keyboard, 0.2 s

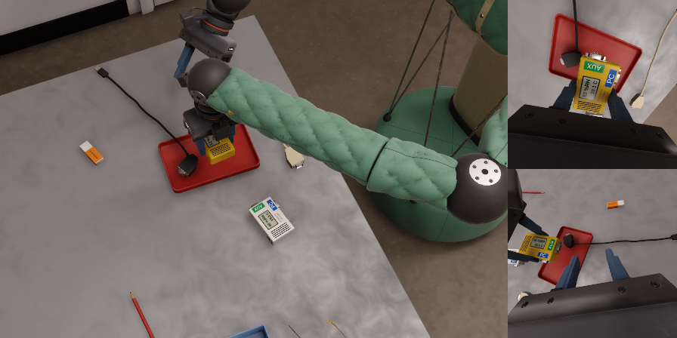R -142 1228 920, -44 73 -53, -77 0 64, 48. L -85 1262 783, -1 100 -1, 89 1 45, 54. Camera 2213, 0 87 50, 100 0 0

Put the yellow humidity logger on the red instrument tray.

R> a1 r9 w19 L> d16 f29 w20 e4 x10
